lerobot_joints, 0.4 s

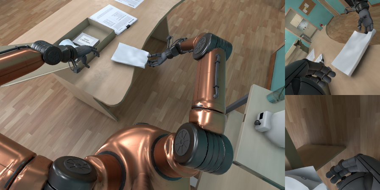R joints 27 68 1 62 -143 -62 -129, 581 -204 754, 19 98 0, 0 0 -100, 29, tips 13 18 104, 18 60 106, 4 60 105, -10 61 102. L joints 46 51 60 107 -67 23 -5, 536 106 885, 12 -12 -98, -65 74 -18, 60, tips 12 -3 104, 18 -76 105, 3 -75 105, -11 -76 102. Torso joints 33. Camera 41 -16 1401, 43 -12 -90, -26 -97 0
{"right_j1.pos": 27.1, "right_j2.pos": 68.0, "right_j3.pos": 0.5, "right_j4.pos": 62.4, "right_j5.pos": -142.8, "right_j6.pos": -62.1, "right_j7.pos": -129.1, "right_grip.pos": 37, "right_thumb_x.pos": 12.5, "right_thumb_y.pos": 18.2, "right_thumb_z.pos": 104.2, "right_index_x.pos": 17.8, "right_index_y.pos": 60.3, "right_index_z.pos": 105.6, "right_middle_x.pos": 3.8, "right_middle_y.pos": 60.2, "right_middle_z.pos": 105.2, "right_ring_x.pos": -10.3, "right_ring_y.pos": 60.9, "right_ring_z.pos": 102.4, "left_j1.pos": 46.5, "left_j2.pos": 50.5, "left_j3.pos": 60.0, "left_j4.pos": 107.2, "left_j5.pos": -67.1, "left_j6.pos": 22.6, "left_j7.pos": -4.9, "left_grip.pos": 74, "left_thumb_x.pos": 12.4, "left_thumb_y.pos": -2.9, "left_thumb_z.pos": 104.3, "left_index_x.pos": 18.1, "left_index_y.pos": -75.7, "left_index_z.pos": 105.1, "left_middle_x.pos": 3.2, "left_middle_y.pos": -75.3, "left_middle_z.pos": 105.2, "left_ring_x.pos": -10.6, "left_ring_y.pos": -75.8, "left_ring_z.pos": 102.1, "t1.pos": 32.7}

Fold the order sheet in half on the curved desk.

{"right_j1.pos": 25.2, "right_j2.pos": 68.7, "right_j3.pos": 0.8, "right_j4.pos": 62.5, "right_j5.pos": -142.1, "right_j6.pos": -60.4, "right_j7.pos": -128.0, "right_grip.pos": 37, "right_thumb_x.pos": 12.6, "right_thumb_y.pos": 18.0, "right_thumb_z.pos": 104.2, "right_index_x.pos": 17.8, "right_index_y.pos": 60.4, "right_index_z.pos": 105.6, "right_middle_x.pos": 3.8, "right_middle_y.pos": 60.3, "right_middle_z.pos": 105.2, "right_ring_x.pos": -10.3, "right_ring_y.pos": 60.9, "right_ring_z.pos": 102.4, "left_j1.pos": 46.5, "left_j2.pos": 50.5, "left_j3.pos": 60.0, "left_j4.pos": 107.3, "left_j5.pos": -67.1, "left_j6.pos": 22.6, "left_j7.pos": -4.9, "left_grip.pos": 74, "left_thumb_x.pos": 12.4, "left_thumb_y.pos": -2.5, "left_thumb_z.pos": 104.3, "left_index_x.pos": 18.1, "left_index_y.pos": -75.8, "left_index_z.pos": 105.1, "left_middle_x.pos": 3.3, "left_middle_y.pos": -76.1, "left_middle_z.pos": 105.2, "left_ring_x.pos": -10.6, "left_ring_y.pos": -75.9, "left_ring_z.pos": 102.1, "t1.pos": 32.7}
